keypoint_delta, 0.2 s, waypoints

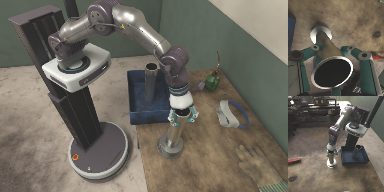R 155 484 328, 28 94 -18, -2 -18 -98, 43, tips 0 -35 122, 15 9 121, -28 16 123. Camera 724, 2 75 67, 100 -3 0

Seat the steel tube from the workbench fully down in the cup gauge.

R498528500499497484501503516t499531487i496497497m530469475
